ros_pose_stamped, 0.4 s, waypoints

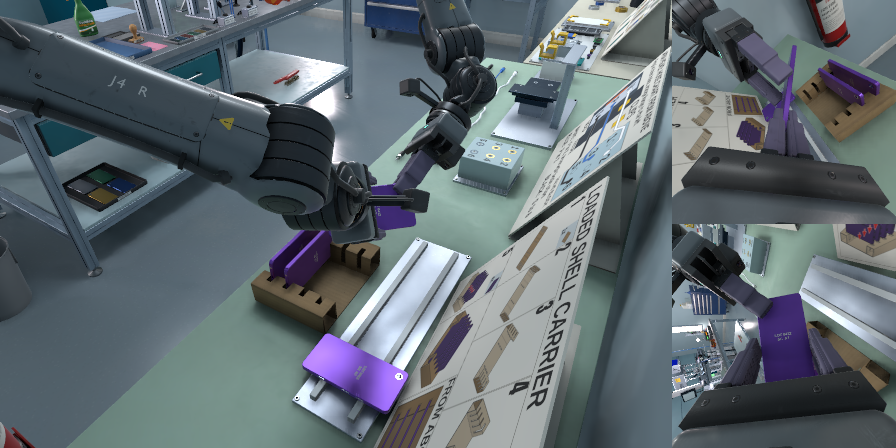R 471 2 182, -13 77 -62, 48 -50 -72, 67. L 490 70 182, -12 -89 -44, -61 41 -68, 6. Base. Camera 732 -474 586, -44 65 -62, 84 54 -3
right_pose: {position: {x: 0.4714, y: 0.0025, z: 0.1818}, orientation: {x: -0.863, y: -0.255, z: -0.049, w: 0.433}}
right_gripper: {position: 0.0672}
left_pose: {position: {x: 0.4895, y: 0.0701, z: 0.1822}, orientation: {x: 0.247, y: -0.811, z: 0.483, w: 0.219}}
left_gripper: {position: 0.0064}
base: {forward: 0.0000, left: 0.0000, turn_left: 0.000}

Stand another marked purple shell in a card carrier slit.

right_pose: {position: {x: 0.4719, y: 0.0028, z: 0.1819}, orientation: {x: -0.865, y: -0.255, z: -0.048, w: 0.429}}
right_gripper: {position: 0.0882}
left_pose: {position: {x: 0.4895, y: 0.0699, z: 0.1821}, orientation: {x: 0.247, y: -0.813, z: 0.480, w: 0.218}}
left_gripper: {position: 0.0000}
base: {forward: -0.0001, left: 0.0000, turn_left: 0.000}
